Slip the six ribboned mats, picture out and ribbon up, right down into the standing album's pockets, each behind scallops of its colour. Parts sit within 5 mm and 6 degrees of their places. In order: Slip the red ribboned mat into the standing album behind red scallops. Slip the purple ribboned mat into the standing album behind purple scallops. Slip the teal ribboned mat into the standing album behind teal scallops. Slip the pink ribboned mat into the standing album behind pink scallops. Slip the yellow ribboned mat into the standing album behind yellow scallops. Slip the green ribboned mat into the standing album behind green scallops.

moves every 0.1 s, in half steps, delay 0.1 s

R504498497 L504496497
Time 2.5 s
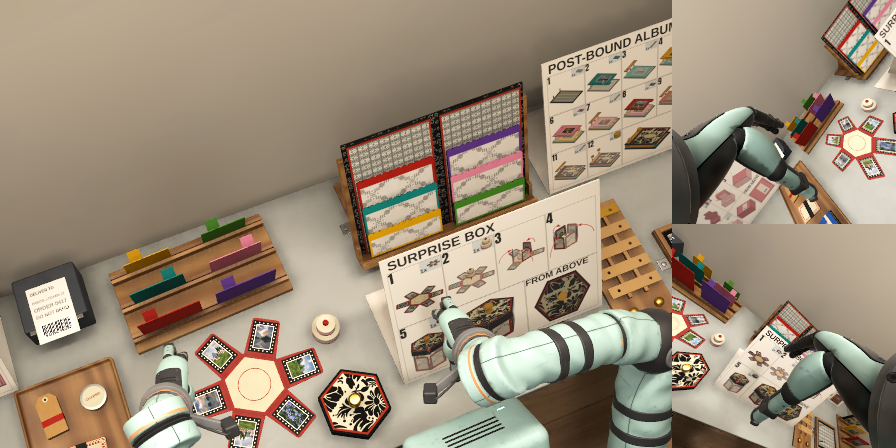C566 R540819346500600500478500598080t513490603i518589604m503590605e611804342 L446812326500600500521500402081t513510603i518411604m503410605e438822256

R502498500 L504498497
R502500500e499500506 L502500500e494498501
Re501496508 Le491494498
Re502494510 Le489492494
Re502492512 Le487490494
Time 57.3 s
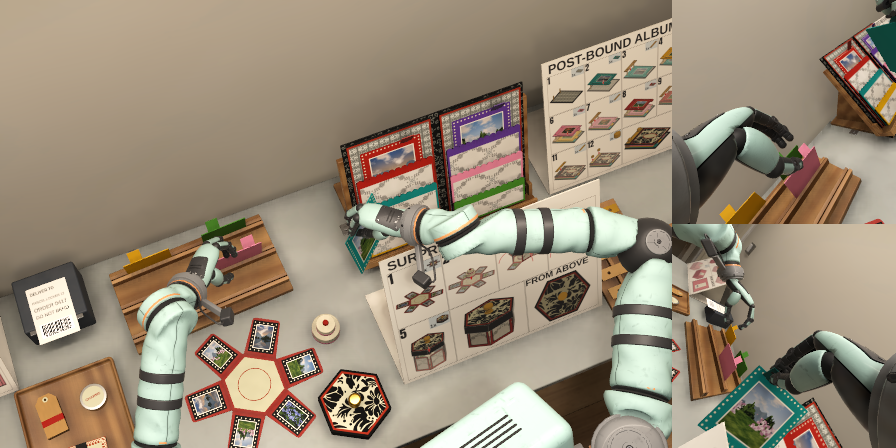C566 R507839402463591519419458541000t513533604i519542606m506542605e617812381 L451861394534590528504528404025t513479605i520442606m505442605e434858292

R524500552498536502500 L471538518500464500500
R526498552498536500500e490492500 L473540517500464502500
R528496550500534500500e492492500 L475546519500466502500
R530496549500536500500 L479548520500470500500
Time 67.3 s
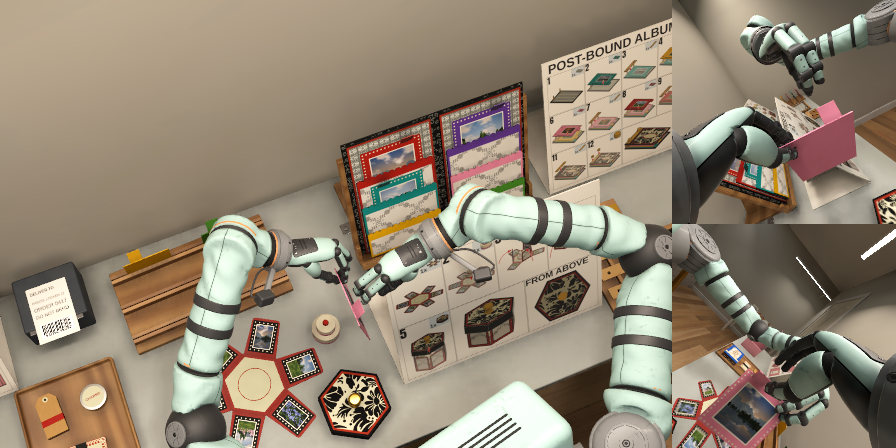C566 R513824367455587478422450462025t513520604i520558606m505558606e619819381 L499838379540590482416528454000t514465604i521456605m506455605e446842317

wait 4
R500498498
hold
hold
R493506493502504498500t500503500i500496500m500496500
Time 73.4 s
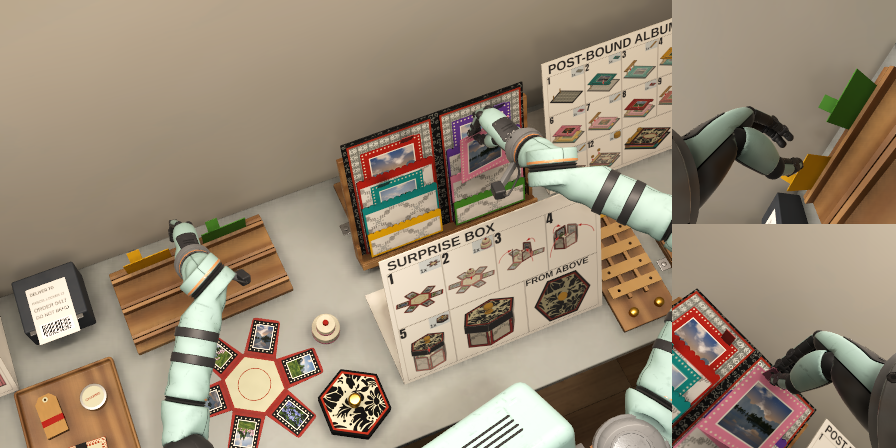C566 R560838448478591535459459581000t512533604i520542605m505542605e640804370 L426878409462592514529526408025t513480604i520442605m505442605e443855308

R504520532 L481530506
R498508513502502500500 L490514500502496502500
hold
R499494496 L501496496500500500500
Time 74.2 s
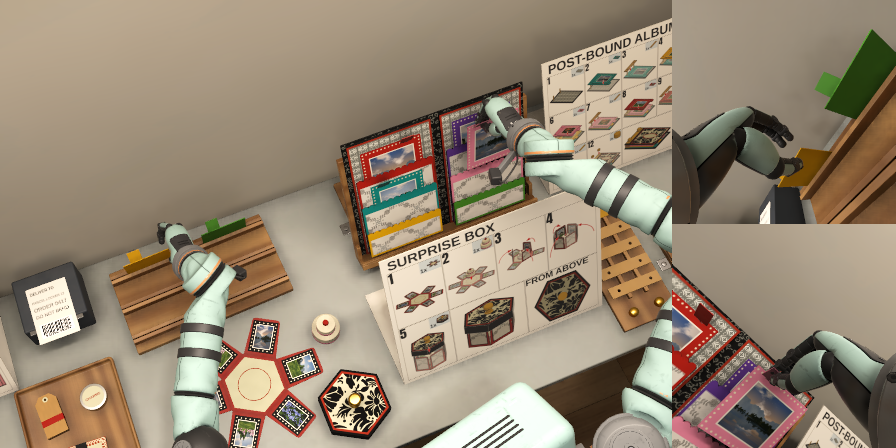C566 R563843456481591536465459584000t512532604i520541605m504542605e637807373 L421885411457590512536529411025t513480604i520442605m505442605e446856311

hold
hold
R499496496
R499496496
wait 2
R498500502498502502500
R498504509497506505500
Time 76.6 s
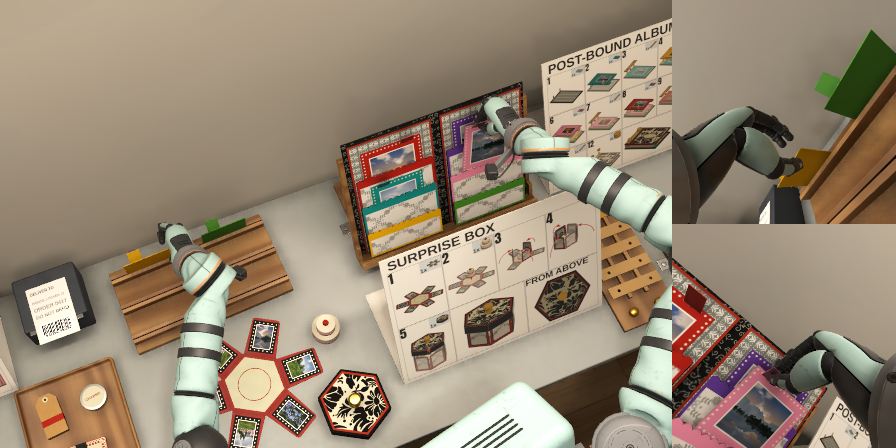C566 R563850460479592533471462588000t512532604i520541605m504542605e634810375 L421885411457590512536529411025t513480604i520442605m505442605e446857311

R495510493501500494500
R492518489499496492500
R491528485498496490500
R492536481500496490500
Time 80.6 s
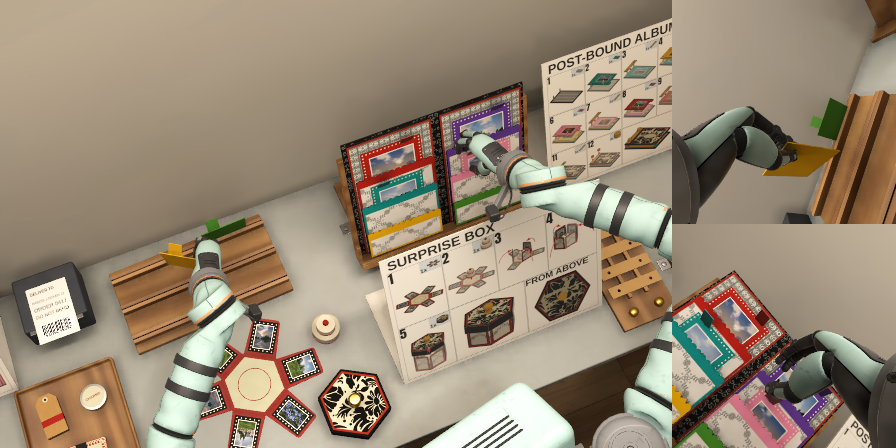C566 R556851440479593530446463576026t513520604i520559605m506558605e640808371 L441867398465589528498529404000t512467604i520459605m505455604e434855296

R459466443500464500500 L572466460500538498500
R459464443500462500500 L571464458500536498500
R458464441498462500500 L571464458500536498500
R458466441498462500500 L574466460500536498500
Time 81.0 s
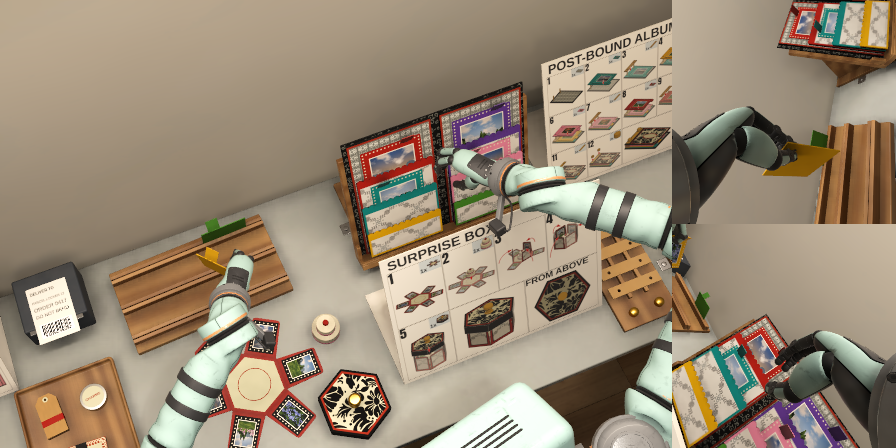C566 R546845428472593523427464558025t513520604i520558605m505558605e641804370 L457860389474589537472529409000t512467604i520459605m505455604e430852290

R457466443500462500500 L572466460498536498500
R457466443500462500500 L572464460498538498500
R456466441498464500500 L572464462500538498500
R456466441498464500500 L572464460500538500500
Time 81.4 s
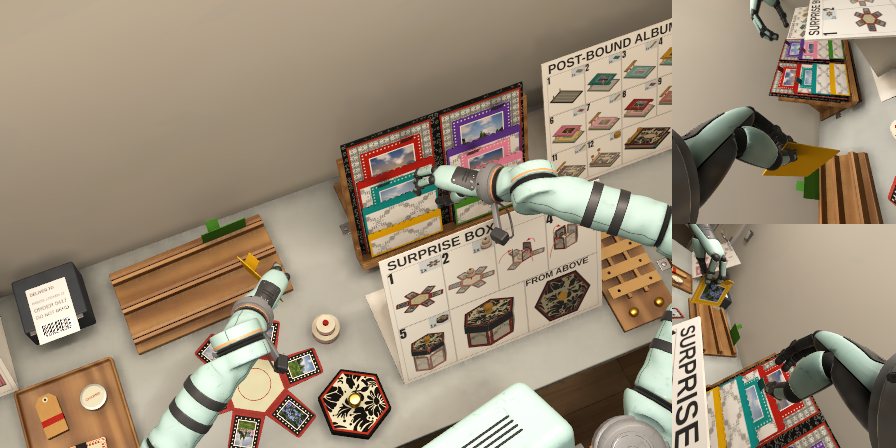C566 R537838415467593514414464536025t513520604i520558605m505558605e639803371 L473853381485590542448529420000t512467604i520459605m505455604e428848288

R459466443500462500500 L572464460500536500500
R459466443500462500500 L574464461500536498500
R457466443498462500500 L574466461500538498500
R457466443498464502500e458504516 L572464462500538498500
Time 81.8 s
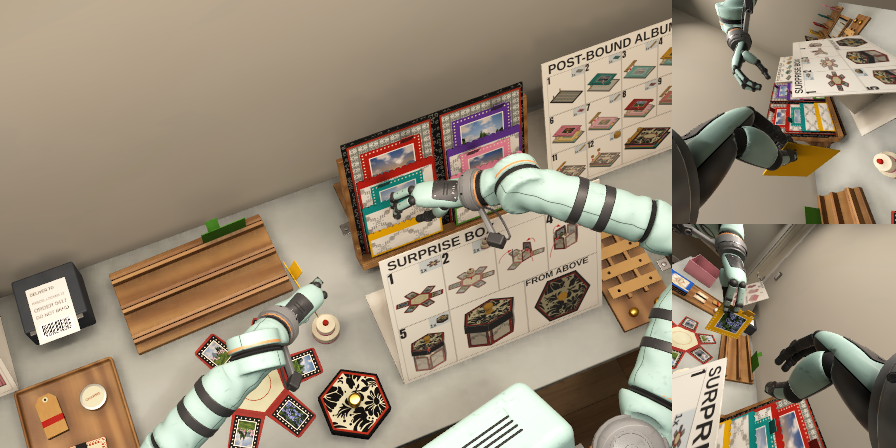C566 R527831403465594504407465510025t513520604i520558605m505558605e633804374 L489846372496589545428529437000t512467604i520459605m505455604e428843290

R459468443500464502500 L570464462500536498500
R459466443500464500500 L566468463500534498500
R457464443500464500500 L552472472500526498500
R457468443500464500500e433522521 L537480481498518498500t503489497i499503499m500504498
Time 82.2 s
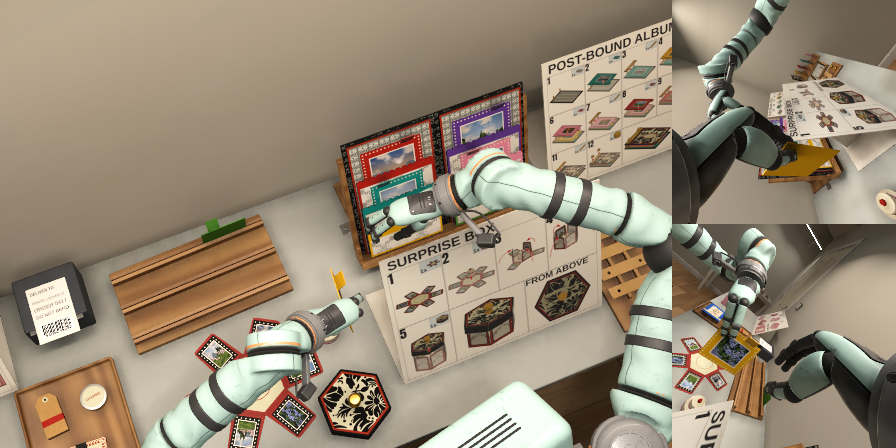C566 R517824390465593494408464484025t513520604i520558605m505558605e624805377 L504839365508589544415529457000t512467604i520459605m505455604e429840295

R457476443500464500500e430530519 L518490488500510500500
R457488447498468500500e430536517 Le505508505
R466506462498478500500e445538512 L502498498
R477516478500490500500e467534508 Li498505498
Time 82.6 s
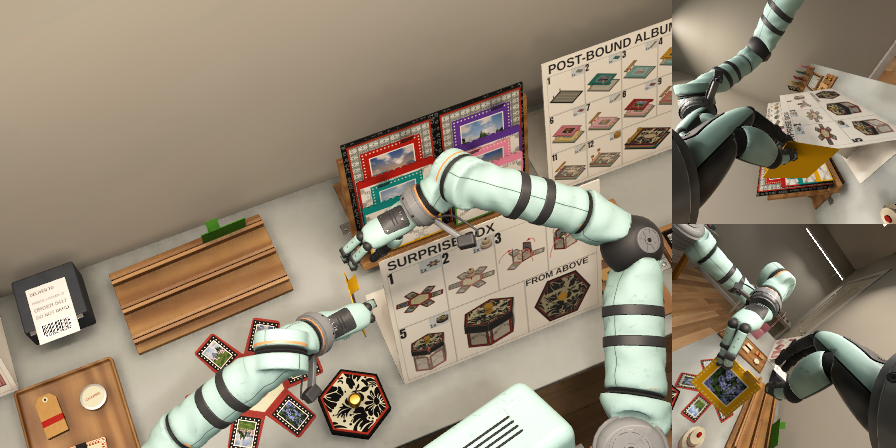C566 R508820378468594485415465462025t513520604i520558605m505558605e610810381 L507838363511590543412529462000t512467605i520458606m505455604e431839298

R490510488e484514503
hold
L504496497500500500500
R504496497500498500500
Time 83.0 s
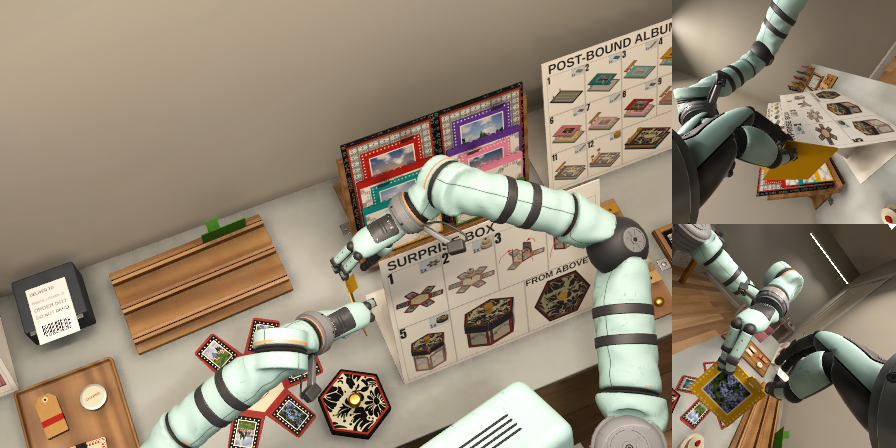C566 R506823377468594485416465460025t513520604i520558605m505558605e606813382 L507838363511590543412529462000t512466604i519457606m505455604e431839298

hold
R500498498
hold
hold
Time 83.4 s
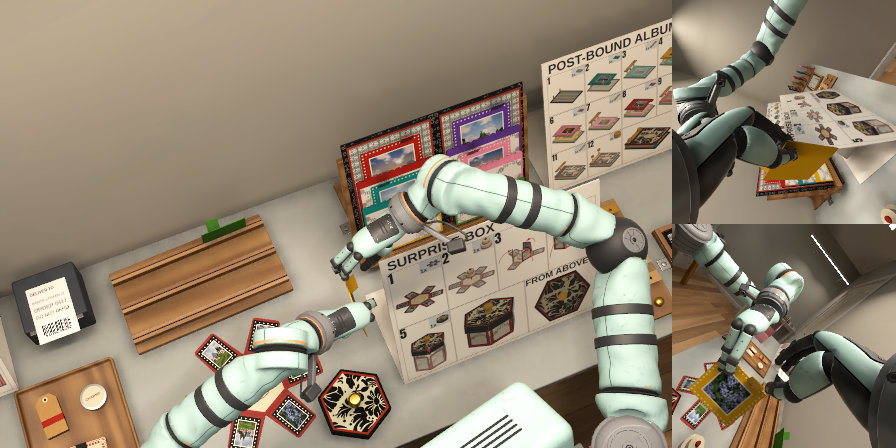C566 R506823377468594484416465459025t513520604i520558605m505558605e605813382 L507838363511590543412529462000t512466604i519457606m505455604e431839298

R504498497
R504498499
hold
hold
hold
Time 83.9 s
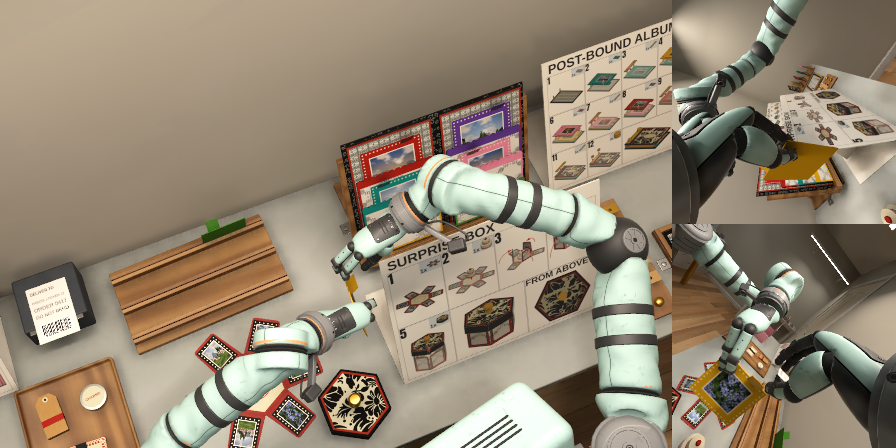C566 R506823377468594484416465459025t513520604i520558605m505558605e606814382 L507838363511590543412529462000t512466604i519457606m505455604e431839298

R503504493500506500500
R502510491500514500500
R500518490500516502500
R500524490500516502500 L502496498
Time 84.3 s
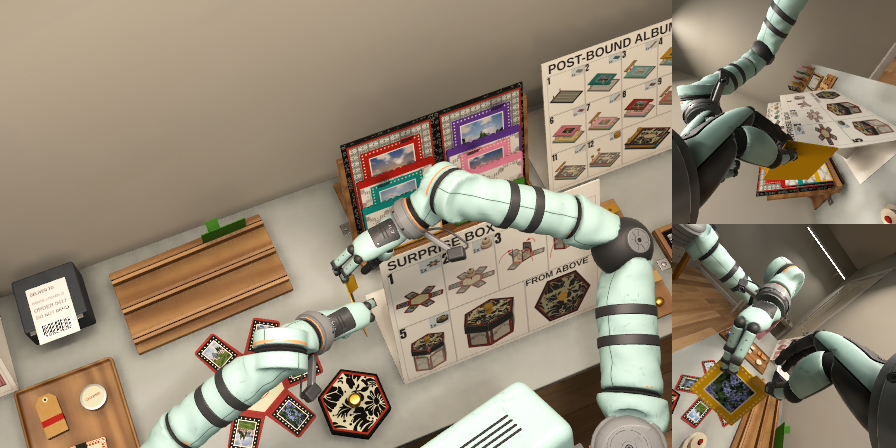C566 R506825376467594486413465465025t513520604i520558605m505558605e608814382 L507838363511590543412529462000t512466604i519457606m505455604e431839298

R496524491500512500500
R495522493
R497512496
R500502498
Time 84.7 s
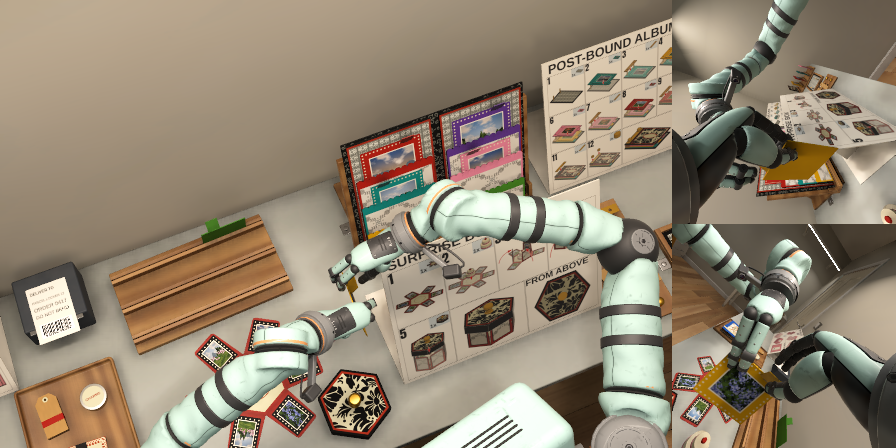C566 R505830375466593489411464471025t513520604i520558605m505558605e610815382 L507838363511590543412529462000t512466604i519457606m505455604e431839298

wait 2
Rt500505500i498497500m498497500
Ri499494499m498494498
Rt500505500
Rt500505500i500494499m500494498
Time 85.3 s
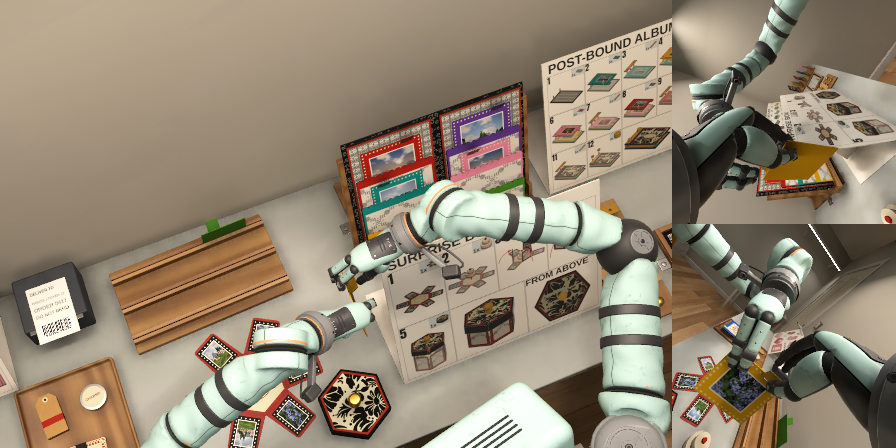C566 R505830375466593489411464470017t513524605i519554605m504554604e610815382 L507838363511590543412529462000t512466604i519457606m505455604e431839298

Ri499494498m500494497
Ri499494498m500495497
Ri499494498m500495497
Ri500494498m500495497
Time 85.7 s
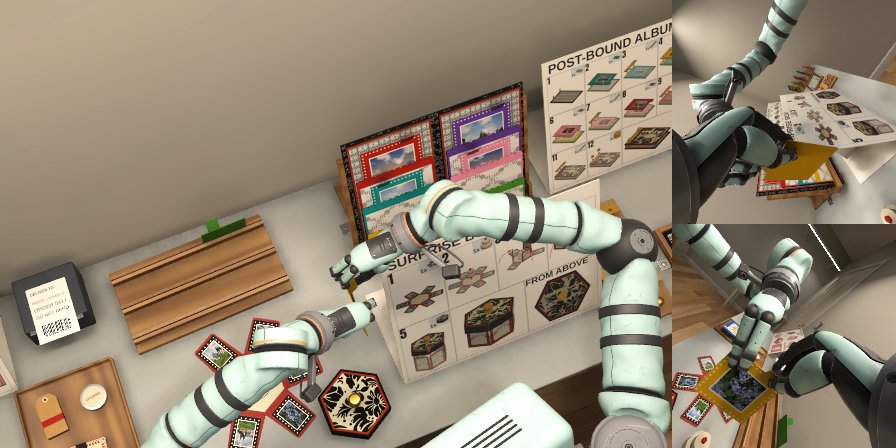C566 R505830375466593489411464470007t513528605i518547603m504548601e610815382 L507838363511590543412529462000t512466604i519457606m505455604e431839298

Ri500494498m500495497 Lt501490496i499506498
Ri500495497m500495497
Ri499495497m500495497
Ri499495497m501495497
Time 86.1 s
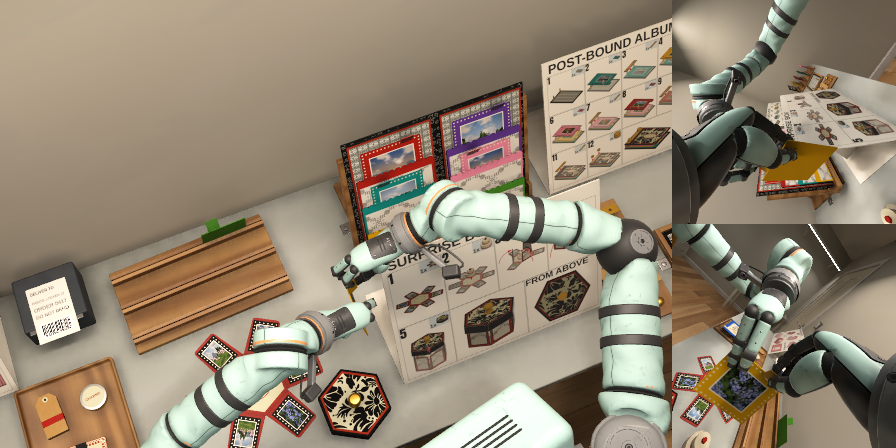C566 R505830375466593489411464470001t513528605i518541601m504543598e610815382 L507838363511590543412529462000t512466604i520457606m505455604e431839298

Rt500497500i502514506m501512508
Ri503518507m501513508
R502498498500502500500i504516506m501512508
R504498497498512500500i501504502
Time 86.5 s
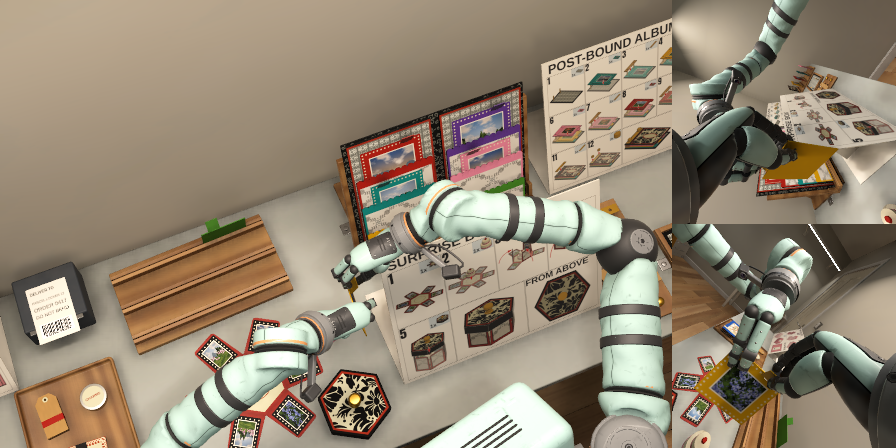C566 R505831375466593489411464471013t513526605i519553605m505550603e610815382 L507838363511590543412529462000t512466604i520458606m505455604e431839298

R506498497496522499500i500499500
R505500495496528499500i499497499
R507500495496532499500
R507500495496532499500e518460488
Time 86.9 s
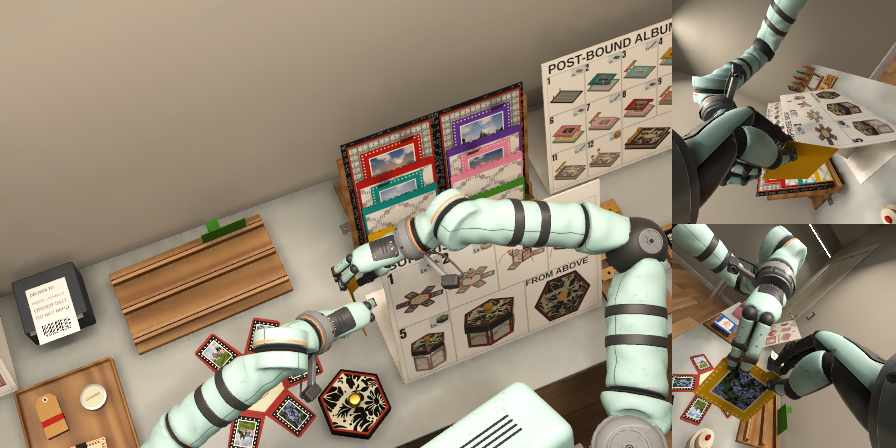C566 R505831375465593491408464485016t513525605i520554606m506553606e613812381 L507838363511590543412529462000t512466604i520458606m505455604e431839298

R506500497496528499500e508460488
R504498497498516498500
hold
hold
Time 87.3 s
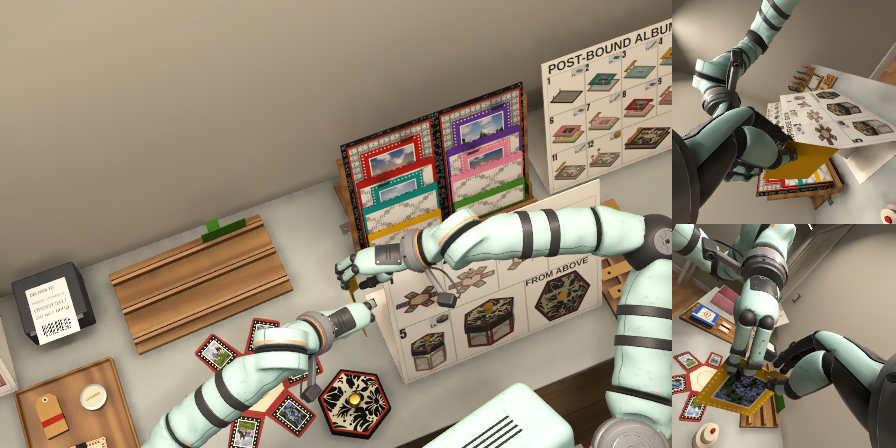C566 R506831374465594495406465504015t513525605i520553605m506553606e616804379 L507838363511590543412529462000t512466604i520458606m505455604e431839298

hold
Rt500504500i498497500m499497499
Ri498494498
Rt500505500
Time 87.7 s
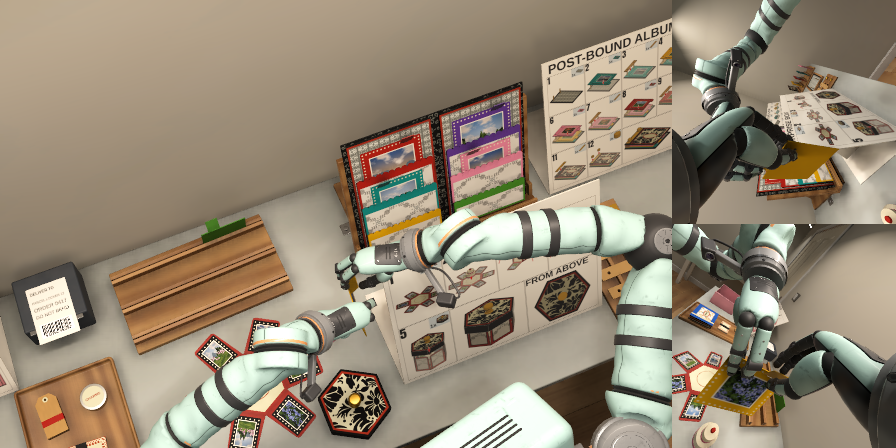C566 R506831374465594495406465504014t513526605i519552605m505553606e616804379 L507838363511590543412529462000t512466604i520458606m505455604e431839298

Rt500505500i500494498m499499500
Rt500506499i500495498
hold
Ri499496498
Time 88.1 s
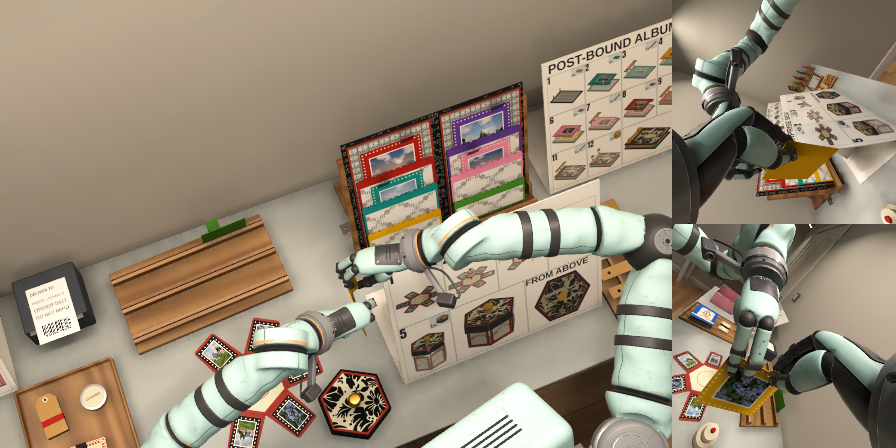C566 R506831374465594495406465504003t513532605i518545603m504550605e616804379 L507838363511590543412529462000t512466604i520458606m505455604e431839298

Rt500503499
Rt500504499i499497499
Rt500506499i500497500
hold
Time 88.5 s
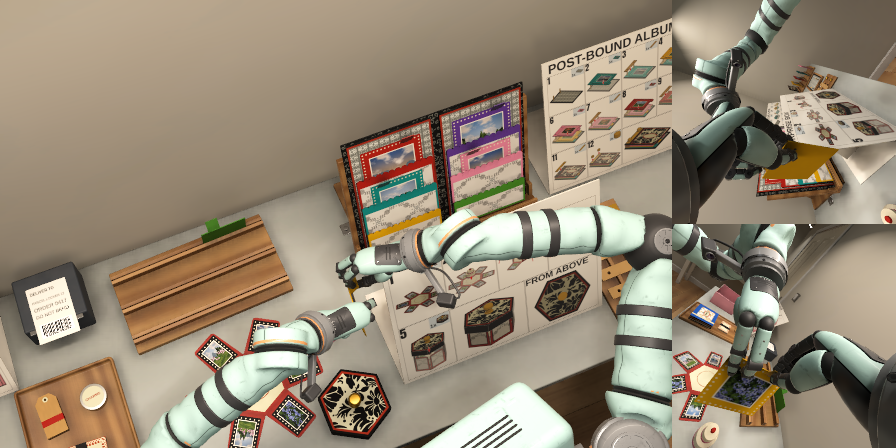C566 R506831374465594495406465504001t513533604i517543602m504550605e616804379 L507838363511590543412529462000t512466604i520458606m505455604e431839298

Rt500506498
Ri500494497m500499500
Rt500505498
hold
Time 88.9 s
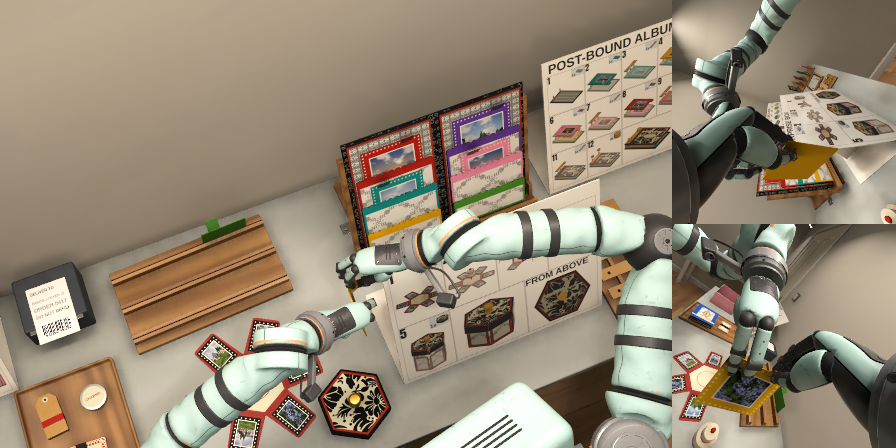C566 R506831374465594495406465504000t512534604i518543603m504550605e616804379 L507838363511590543412529462000t512466604i520458606m505455604e431839298

hold
hold
Ri499495497
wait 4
Lt501495498i499503499m500502499
L501496496t501500500i500499500m500501500
L501494496t500501500m500499500
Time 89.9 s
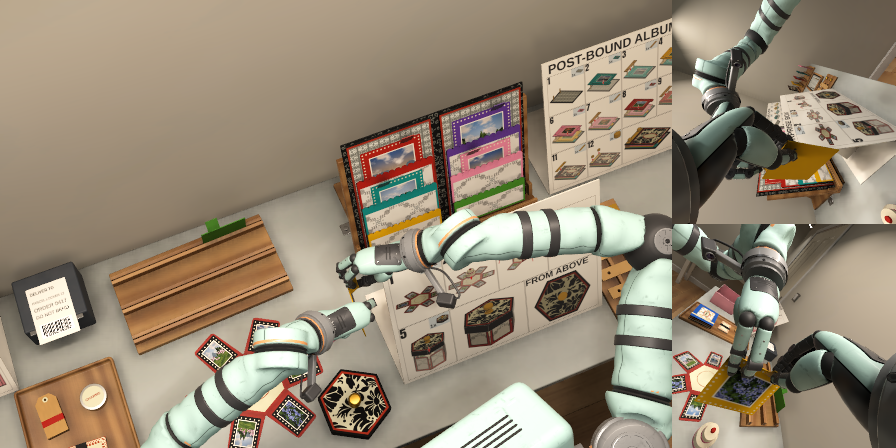C566 R506831374465594495406465504000t512534604i518543602m504550605e616804379 L507838363511590543412529462000t512467604i520458606m505455604e431839298

L501492496t500501500i500498501m500498500
L500480490t500501500i500496501m500497500
L495466483t500502500i501494501m500497500
L483454473t501508500i500488500m500491500
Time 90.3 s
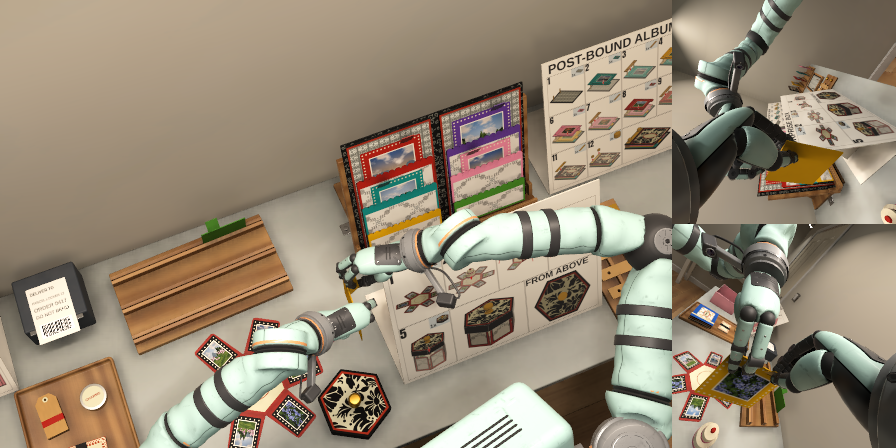C566 R506831374465594495406465504000t512534604i518542602m504549605e616804379 L507835362511590543412529462003t511469605i520456606m505453605e430836297

R504498497 L467450468500498500500t501511500i500488499m500489500
R517500503 L443470478500492500500t501508500i500489499m500492501
R528504509500502500500 L428496495500484500500
R522508518500510500500 L439518522498476500500i500498500
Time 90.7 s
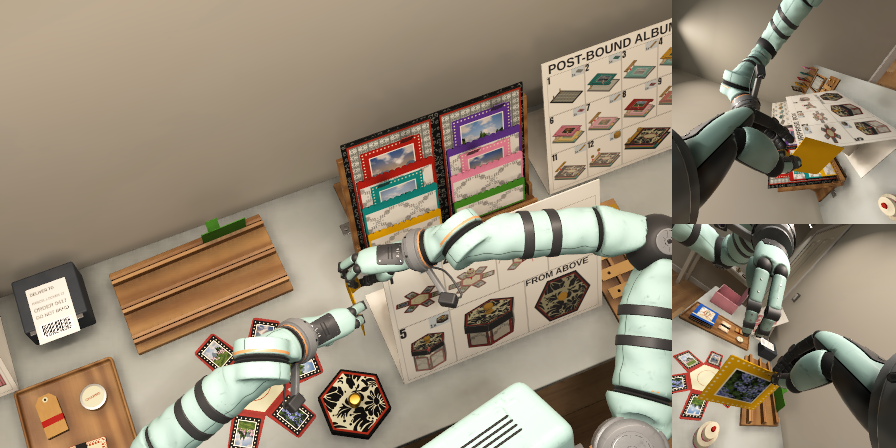C566 R508832375465594496406465504000t512534604i518542602m504550605e619805378 L497828357509589544414529458023t512478605i520443605m505443605e425832287

R511510524500518498500 L458534547498468500500e502522500
R502510520500516498500 L472540556500464500500
R496506513500512498500 L476540557500464502500
R492504514500514498500 L476540555500464502500
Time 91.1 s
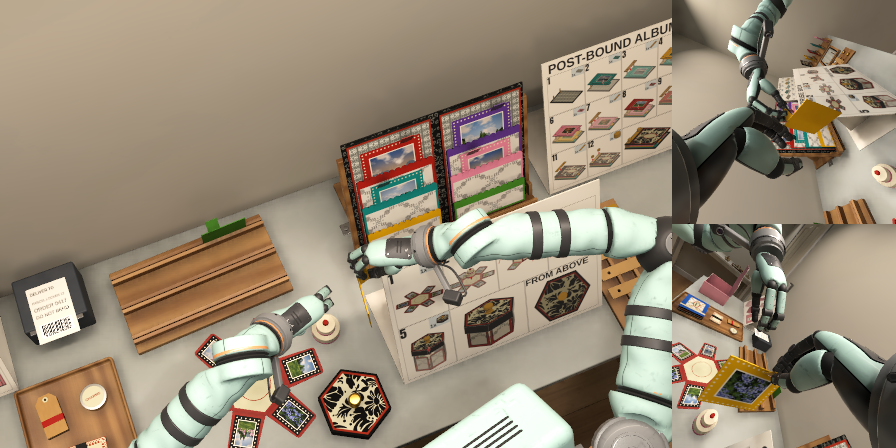C566 R510834380466594499407466513000t512534604i518542602m504550605e620804378 L488834366501590544424529441025t513479605i520442605m505442606e425835287

R492508520500520498500 L476540555502464502500
R493514530499526496500 L478540555502464500500
R497518539501532496500 L478540557500464500500
R502518542501534496500 L477540559500464502500
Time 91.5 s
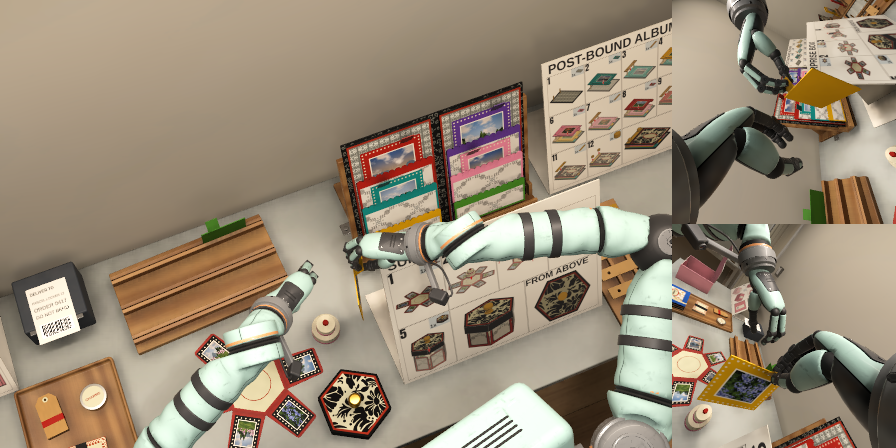C566 R508838386468595504410469530000t512534604i518542602m504550605e617802378 L480845380487590542446529421025t513479605i520442605m505442606e429840294

R506518540499532496500 L476540557502464502500
R508514531500524498500 L478540557502464502500
R506508523502518498500 L478540557502464502500
R505506517502514498500 L478538557502464502500
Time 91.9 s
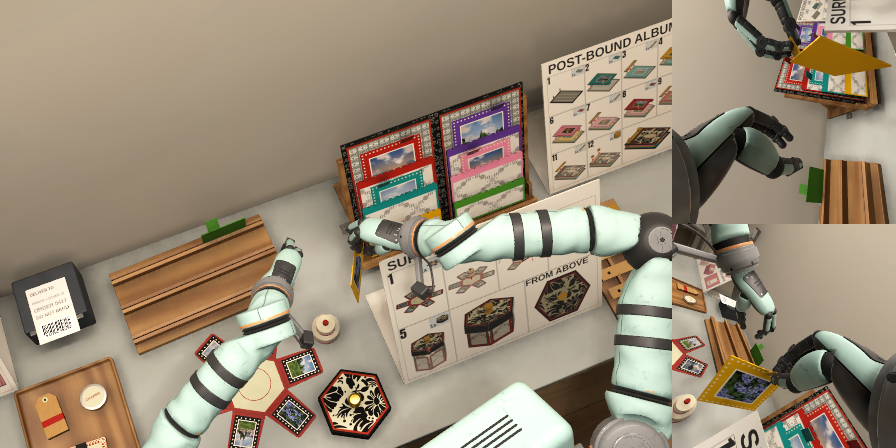C566 R509842394472596509417471547000t512534604i518542602m504550605e615802378 L475853391478590537465528411025t513479605i520442605m505442606e433844300

R505506515502514498500 L476540557500464502500
R508510523500520498500 L476540557500464502500
R512514532499526496500 L477540559502464502500
R517516537501532496500 L479540559502464502500
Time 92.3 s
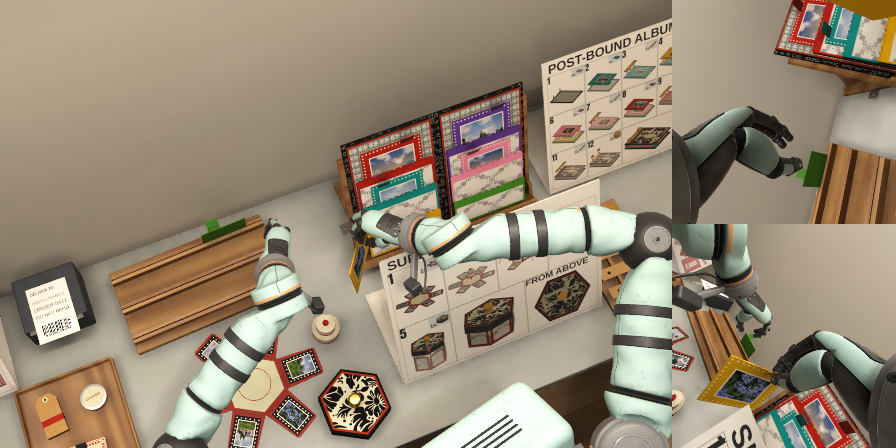C566 R510844399475596512423472558000t512534604i518542602m504550605e614802379 L469863404468590529491528404025t513479605i520442605m505442606e441849309

R522516541501534496500 L478540557502464502500
R526518540499534496500 L476540557502464502500
R527516538499534496500e488494500 L474542558502464502500
R529516535501534496500 L474546556502468502500
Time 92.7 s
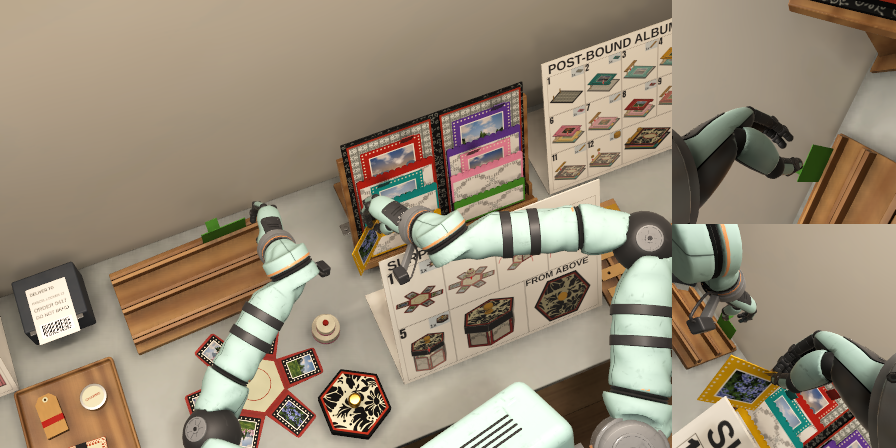C566 R516849410483597517441476577000t512534604i518542602m504550605e611802379 L461874419461590518521528406025t513479605i520442605m505442606e457851322

R533514532501534494500 L475548550500472502500
R537514534499536494500 L479540530500482502500
R537512534499536496500 L486528513503492504500
R537512532501534496500 L493514503
